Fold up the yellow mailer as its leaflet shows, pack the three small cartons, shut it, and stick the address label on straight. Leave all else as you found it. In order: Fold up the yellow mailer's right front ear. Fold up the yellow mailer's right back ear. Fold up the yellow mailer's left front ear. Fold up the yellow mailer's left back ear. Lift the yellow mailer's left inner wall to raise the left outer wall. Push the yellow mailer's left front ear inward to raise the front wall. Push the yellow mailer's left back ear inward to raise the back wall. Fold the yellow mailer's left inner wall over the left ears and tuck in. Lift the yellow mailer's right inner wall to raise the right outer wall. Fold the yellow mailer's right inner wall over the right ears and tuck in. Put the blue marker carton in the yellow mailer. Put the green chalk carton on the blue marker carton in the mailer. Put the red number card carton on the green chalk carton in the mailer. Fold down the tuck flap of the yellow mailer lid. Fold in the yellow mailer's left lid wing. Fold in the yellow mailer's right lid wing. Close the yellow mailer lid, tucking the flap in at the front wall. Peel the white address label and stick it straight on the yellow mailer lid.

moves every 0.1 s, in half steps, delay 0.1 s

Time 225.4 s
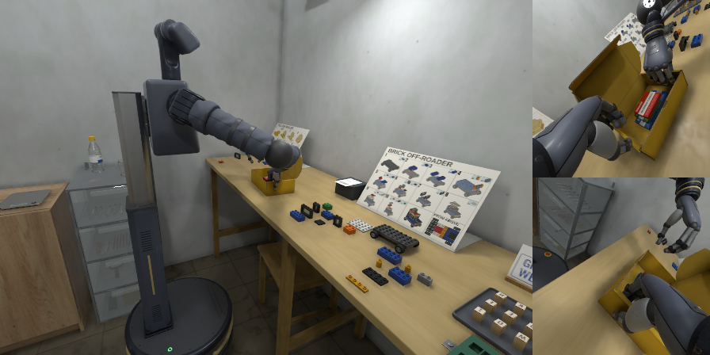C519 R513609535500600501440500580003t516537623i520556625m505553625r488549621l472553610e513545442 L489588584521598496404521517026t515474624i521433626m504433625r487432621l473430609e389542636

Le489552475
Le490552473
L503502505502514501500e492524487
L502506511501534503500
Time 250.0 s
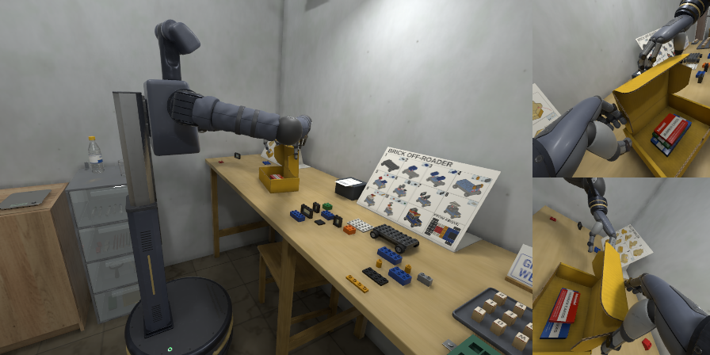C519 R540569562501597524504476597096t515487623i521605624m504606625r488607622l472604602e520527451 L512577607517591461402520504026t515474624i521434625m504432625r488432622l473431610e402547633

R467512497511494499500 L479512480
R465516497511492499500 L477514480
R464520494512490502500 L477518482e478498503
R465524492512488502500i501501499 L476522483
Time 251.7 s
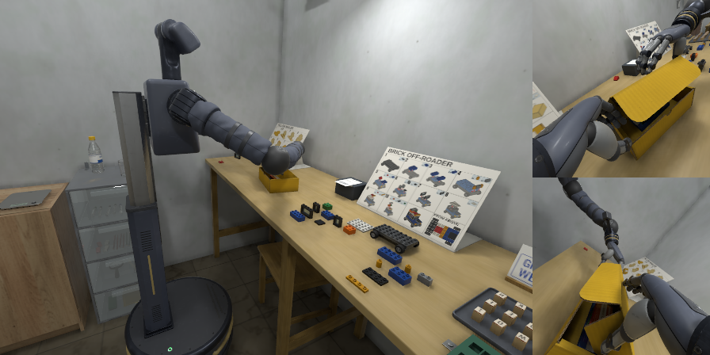C519 R521585558488588546477452585096t515488623i521609623m504606625r488607622l472604602e511550441 L498594598517591461402520504026t515474624i521433625m504432625r488432622l473431610e388551632

Ri502494502
Ri502494502
Li500499501
Ri501493502
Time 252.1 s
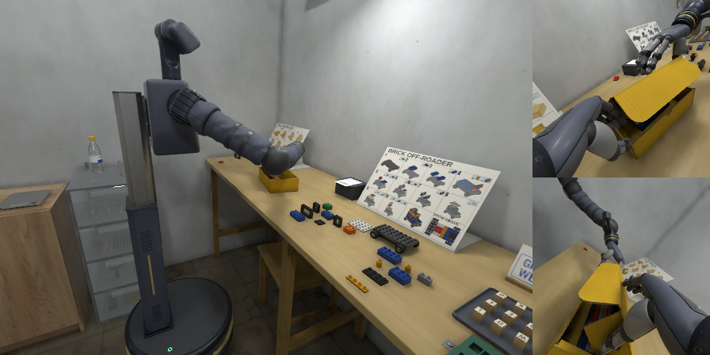C519 R521585558487588546477452585096t516487623i522608623m504606625r488607622l472604602e511550441 L498594598517591461402520504026t515474624i521432625m504432625r488432622l473431610e388551632

hold
hold
Ri500492502 Li501500500
R501502498498502499500t499503501i500491503 L502498507502502501500t500505500i501494499m500495500r500495500l500494500
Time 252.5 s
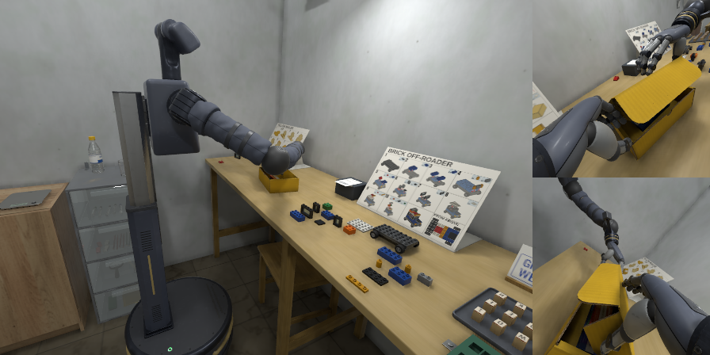C519 R521585558487588546477452585096t516487623i522606624m504606625r488607622l472604602e511550441 L498594598517591461402520504026t515474624i521432626m504432625r488432622l473431610e388551632

R501502496498510499500i500489503e504488489 L510492539501512503500t500514500i501484499m500487500r500489500l500486500
R504504493498516499500i500489503 L519480563503518503500t500516500i501478498m500484500r500488500l500484500
R506502496500512500500 L517464544514508513500i500487500r500488500
R503500499500506500500i500493501 L509454510529496527500i499497500
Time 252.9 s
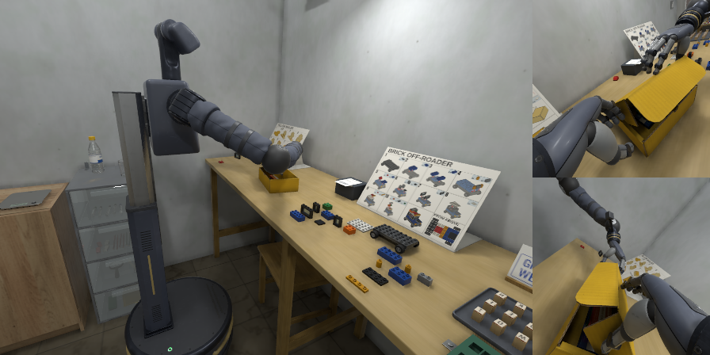C519 R521586557491588546482453586096t515489623i522599626m504606625r488607622l472604602e511548439 L500592605513591461402518511051t515485624i522418625m504421625r488423622l473417610e391550633

Rt500501500 L507450492539488534500i499503501
Ri499495501 L509448486541484535500
Ri499497501 L510448482540482532500
L513448475533482528500
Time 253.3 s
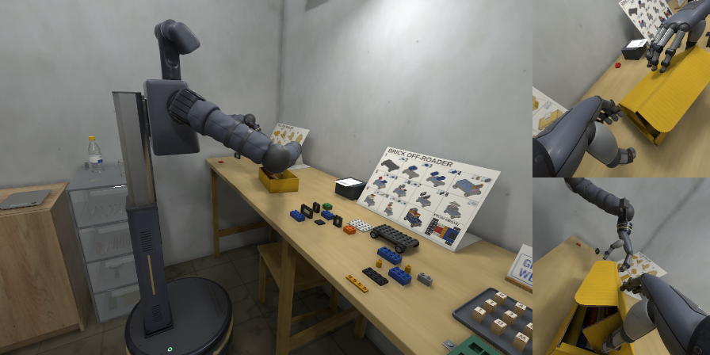C519 R521586557492588547485453587096t515489623i521596626m504606625r488607622l472604602e511548438 L501582606493599485400494506060t515491624i521415625m504416625r488415622l473413610e403541635

L521446450520478517500
Rt501501500i500498500 L529452421506474506500e580480474
Ri500499500 L531480401501472503500
Ri501500500 L528510404500474500500
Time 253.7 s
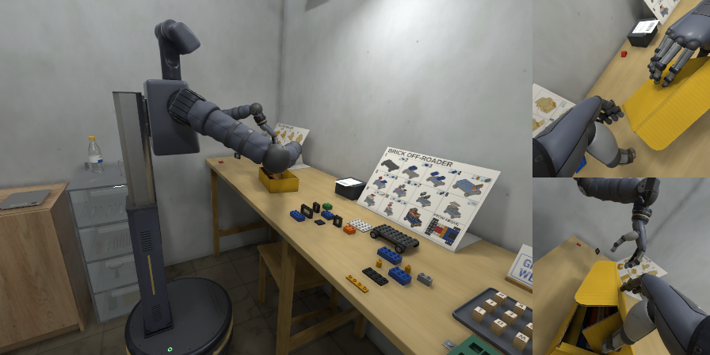C519 R521586557492588547485453587096t515489623i520595627m504606625r488607622l472604602e511548438 L505571596481598498403481488060t515491624i521416626m504416625r488415622l473413610e420535631

L520532435500484500500
R502498501t501502500 L508542469499492497500
R515488499494502498500 L498540489501496492500
R537478502489504496500i500499500 L494528494502498488500
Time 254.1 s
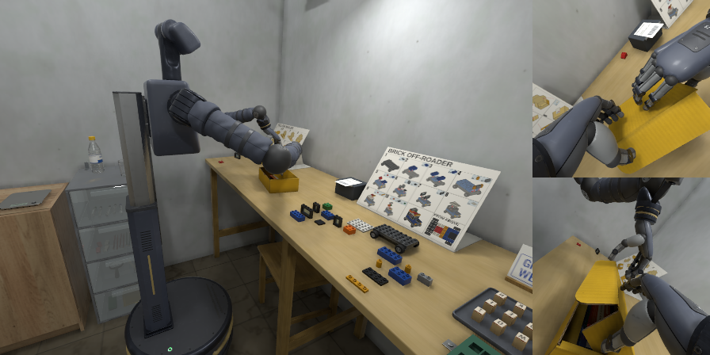C519 R522586556492588547485453587096t516489623i521597626m504606625r488607622l472604602e511548438 L510576582482598496405481474060t515491624i521416626m504416625r488415622l473413610e430539625

R568478523475498494500t499502501e533452560 L495514496
R585490548462490494500t499498500i500506498e538448612 L498506499501500498500
R576518568458490492500t499497500i500509498e527458640 Lm500501500
R555548574458494492500i500508498e508470646
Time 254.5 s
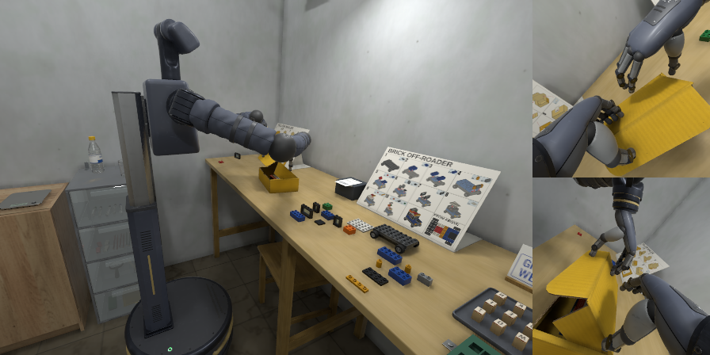C519 R534582560494595531482469593096t516491623i521597626m504606625r488607622l472604602e517539450 L509580581487599497405487473061t515491624i521415626m504415625r488415622l473413610e428542625

R536566574461498491500i500504499
R523574563467500491500 Lt500499501
R505576535481500494500i500501500 L498502499500500500500i500501500
R493566508 Lt500499501m500502501
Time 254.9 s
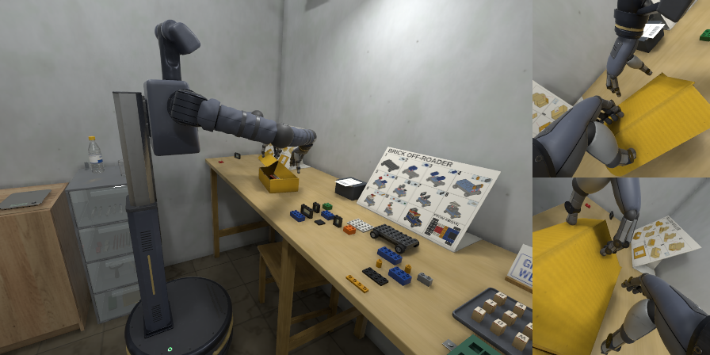C519 R544595574498600503478497598096t515488623i521605624m504606625r488607622l472604602e515536482 L509580581487599497404487474061t515491624i521415626m504415625r488415622l473413610e428542625

R493540496 Lt500498500m500501500r500503500l500503500
L501500498t500493500i500502500m500501500r500505500l500505500
Lt500492500i500503500
Lm500502500
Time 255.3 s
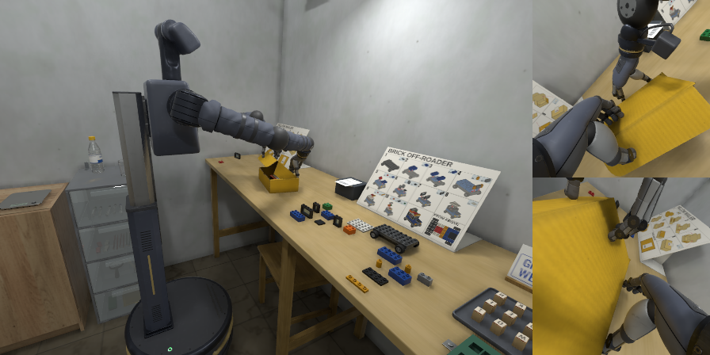C519 R543604575500600500478500598096t515488623i521606624m504606625r488607622l472604602e513540486 L509580581487599497404487473060t515491625i521416626m504415625r488418622l473416610e428542625

Lt500494499i500504500m500504500r500502500l499501500
Lm500503500l499502500
Lm500504500r500503500l500502500
Lt500497500l500502500
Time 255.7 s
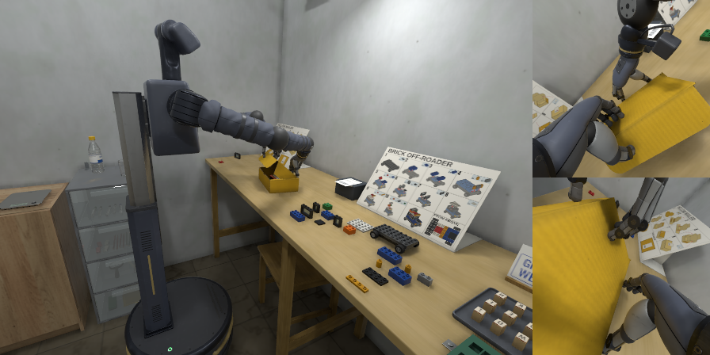C519 R543604575500600500478500598096t515488623i521606624m504606625r488607622l472604602e513540486 L509580581487599497404487474054t515486624i521418626m504416625r488421622l472419610e428542625

L498506499502500494500t500499500
R499500497 L499518497505500480500i500501500m500503500
R497500495500502500500 L499532497508500469500t501500500m500501500
L501538498509500467500
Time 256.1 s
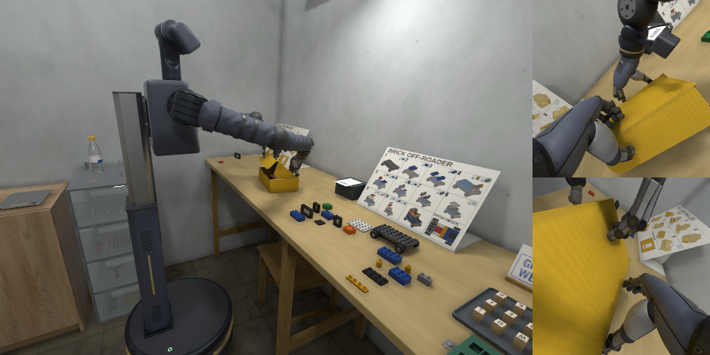C519 R543604575500600500478500598096t515488623i521606624m504606625r488607622l472604602e513540485 L509581581494600498404493473053t515487624i521420626m504419625r488423622l472421610e426544625

L503538499509500467500t500499500
L502538501509500467500t500502500i500496500m500497500r500492500l501495500e460532501
L494538498508500469500e458530500
Rt501500500 L492526497505500479500l500495500
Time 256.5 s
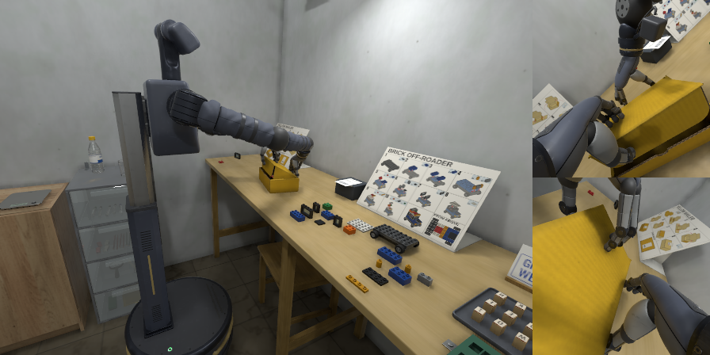C519 R543604574500600500479500598096t514488623i521606624m504606625r488607622l472604602e513540484 L510589581517598505405518474058t514491624i521419626m504418626r488422622l473420610e418551626

L496514499t501499500l499496500
Lt501498500
hold
L500500500
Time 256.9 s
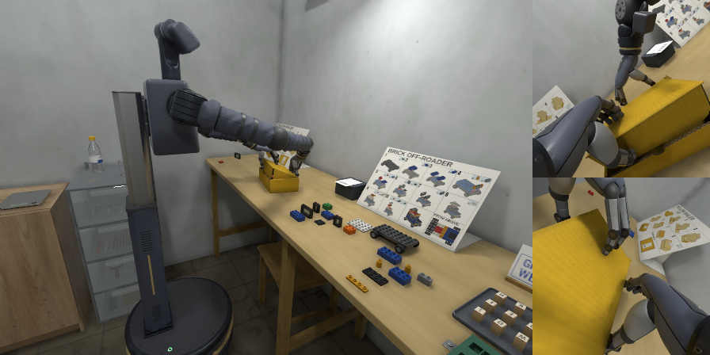C519 R543604574500600500479500598096t515488623i521606624m504606625r488607622l472604602e513540484 L509592581526596507407527474063t515493624i521416626m504415625r488415622l472413610e414553626

L500500500t501496501
hold
Rt501500500i501500500 Lt501495500
Lm500501499
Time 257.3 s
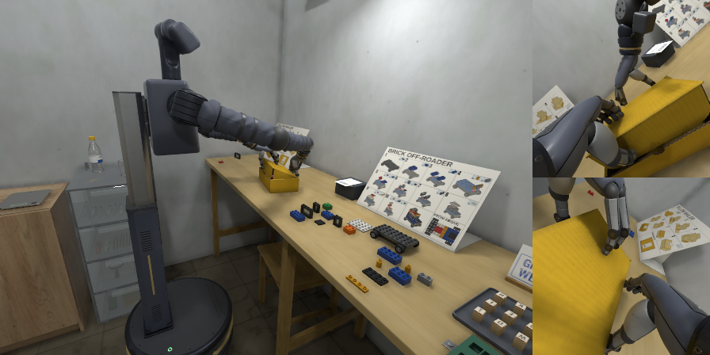C519 R543604574500600500479500598096t515488623i521606624m504606625r488607622l472604602e513540484 L509592581526596507407527474063t515493625i521415626m504415626r488415622l472413610e414553626

L502502501
R502502501 L497510497502500494500t502495500
R503502499 L492520493i500501499m500501500
L490520492497500509500
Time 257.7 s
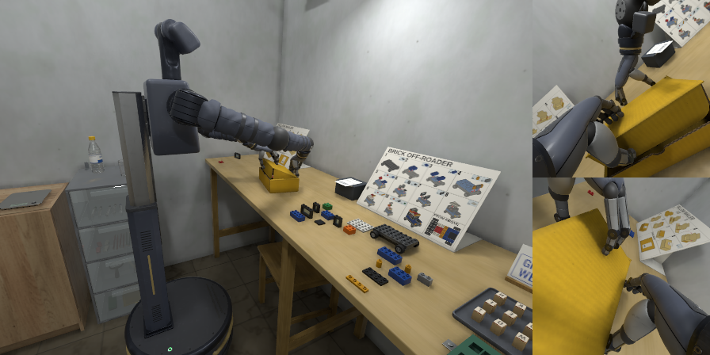C519 R543604574500600500479500598096t515488623i521606624m504606625r488607622l472604602e513540485 L509593581527596508408529474061t515491624i521415626m504415625r488415622l472413610e413554626

L493516496491500527500
L499512497490500537500t500496500m500505500
Ri499500500 L501514498489500539500
L503516499489500539500i500500501m500507501
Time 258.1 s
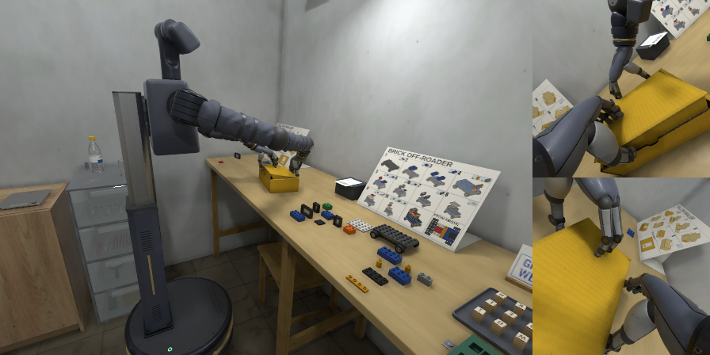C519 R543604574500600500479500598096t515488623i522606624m504606625r488607622l472604602e513540485 L507596580513599504405514473061t516490624i521416625m504412625r488415622l472413610e416553625

L503518499490502535500m501507501
L502510501493502521500t499501500
L496510499497500509500t499503500
hold
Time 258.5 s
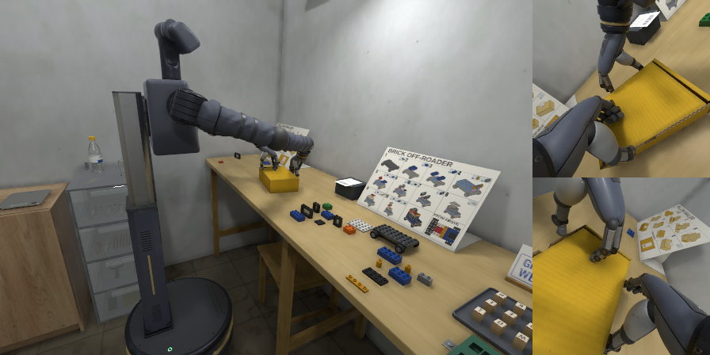C519 R543604574500600500479500598096t515488623i521606624m504606625r488607622l472604602e513540485 L507597579492600498404491474056t516487624i521416625m504418625r488415622l472413610e423550624

hold
Lm500501500
R502500501t499500500 Li501500500m501500500
Lm500499500
hold
L498512499
R506484502501504498500t500513501i500492501m500491500r500491500l501494503 L499500502499502504500t500492500i500509500m500509500r500508500l500507500e503490505
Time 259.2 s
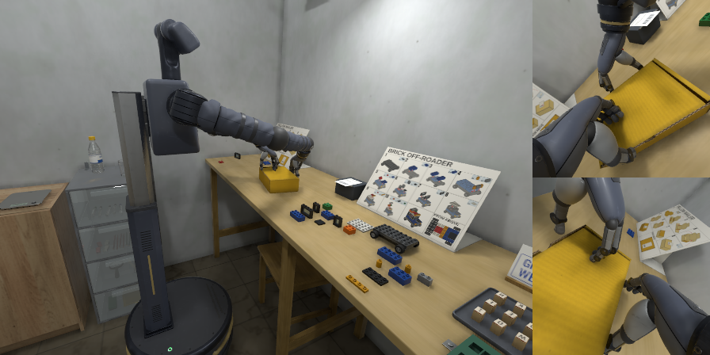C519 R543604574500600500479500598096t514488623i521606624m504606625r488607622l472604602e513540485 L507597579492600497404491474059t515490624i521415625m504418625r488415622l472413610e423550624

R516454503505514497500t501517501i500488501m500488500r500488500l501491505 L498480506499506502500t500488500i500512500m500512500r500512500l500511500
R526442492510528497500t501515501i500487501m500488500r500489500l501490505 L501466515499518496500t500488500i500512500m500512500r500512500
R529452472514540496500t500513500i500488500m500488500r500489500l500489503 L507464528499536489500t500490500i500512500m500510500r500513500l500509499
R528466455516548495500t500514500i500488500m500488500r500488500l500490502 L507476536498546487500t500491500i500507500m500505500r500506500l500510499
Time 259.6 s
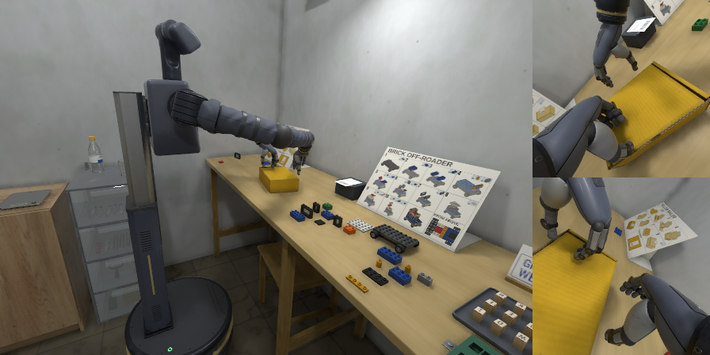C519 R547596573502600505493496600074t515504624i521592626m504593625r488595622l473594607e516536479 L507593582493600498402492483035t515479625i521427625m504430625r488428622l472423610e422547626

R527470450519552494500t500513500i500489500m500488500r500489500l500488501 L506482538497550484500t500497500m500504500r500505500l500504500
R527474452518552496500t500511500i501489500m500488500r500488500l499493499e512470420 L507482541498550482500t500496500i500503500l500504500
R526474454520552498500t500508500i501488500m500488500r500488500 L509482543499550483500t500495499i500503500m500502500
R525472456520552496500t500500499i500499500m500499500r500493500l499497499 L509484543499550485500t500498500i500502500m500501500
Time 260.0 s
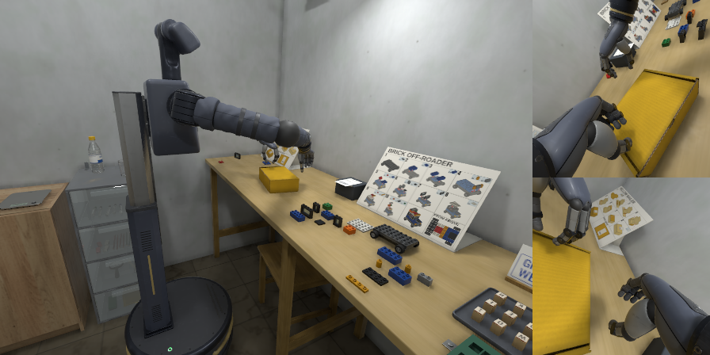C519 R554589563511598516530482594043t515519624i521578626m504578625r488580622l473579610e520531460 L509589590503600497402504520023t515473625i521434625m504435625r488434622l472431609e413542632

R526474454518552496500t501512498i499493499m500497500r500494500l500494500 L507486541497550484500
R533476452519552494500t500499500i500498500r500496500 L507486536498550487500
R541482448518548491500t501511498i500491498m500494499 L505492529501550496500
R551494441516540489500t499497501i500498500m500497500 L505498523504552501500
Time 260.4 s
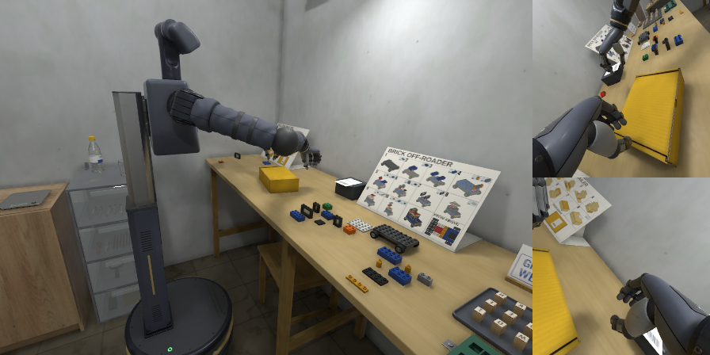C519 R560584553522595524561468573032t515525624i521571625m504573625r488571622l472573609e518536447 L511586598511599493416513553021t515471625i521435625m504436625r488434622l472432609e410539634

R568510430518532483500t500505500i500497500 L504500518505552504500
R577524423517526480500t501514497i500493499m500496499e473538455 L504502518505552504500
R579528421515524480500t500497500i500501500m500499500e473536461 L504500518505554504500
R574530430516522478500t499493501 L504498514505542504500
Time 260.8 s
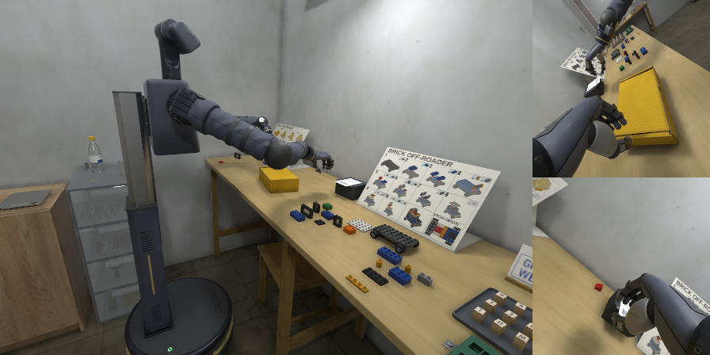C519 R575585539539588528570452552017t516535622i521564624m504569625r488571622l472573609e512544438 L512586603506600493442509581021t515471625i521435625m504436625r488434622l472432609e418539631

R562538449513518479500t499489502 L500500506503520503500
R548546472511512480500
R533554496511506480500
R519550506507502485500 L499500502
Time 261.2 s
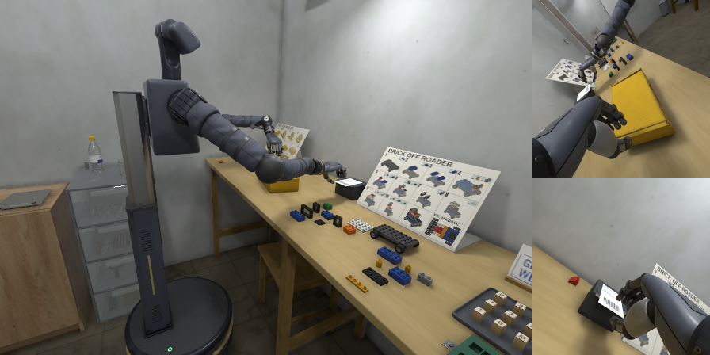C519 R588594529555578531568437539030t515524624i521569625m504570625r488571622l472573609e506555436 L512585604503600494454507589021t515471625i521435625m504436625r488434622l472432609e424538628

R506528506
hold
R498498499501500498500
R498498499
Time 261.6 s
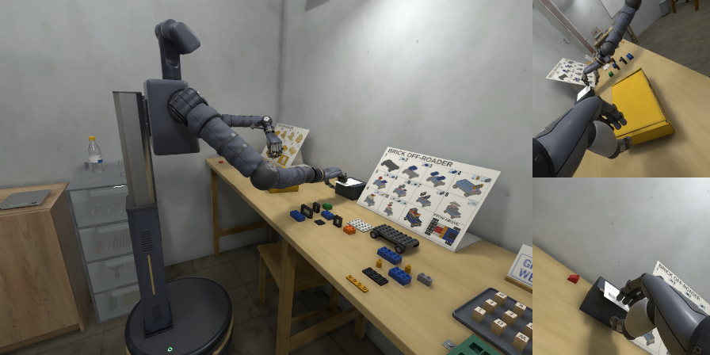C519 R590599530558574533565433537031t515524624i521569625m504570625r488571622l472573609e502563440 L512586604503600494454507589021t515471625i521435625m504436625r488434622l472432609e424538628

hold
hold
hold
hold
